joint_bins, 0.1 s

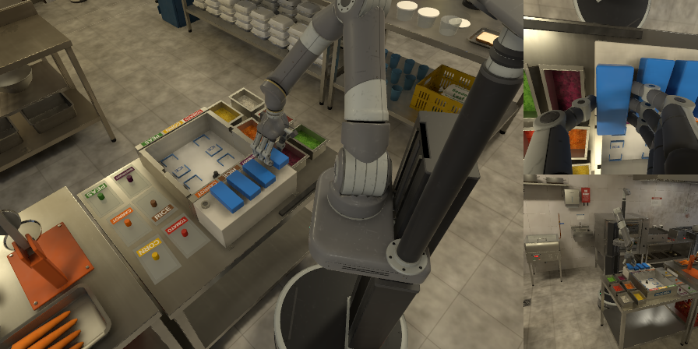R joints 84 38 38 123 -43 37 -88, 350 -320 972, 6 8 -99, 55 83 10, 50, tips 0 -34 175, 30 39 178, 0 39 178, -30 39 178. Torso joints 891. Base. Camera 144 606 1929, 18 -64 -75, -98 -21 -5

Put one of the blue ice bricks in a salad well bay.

118 130 129 118 129 136 131 59 128 128 128 128 128 128 128 128 128 128 128 128 128 128 128 128
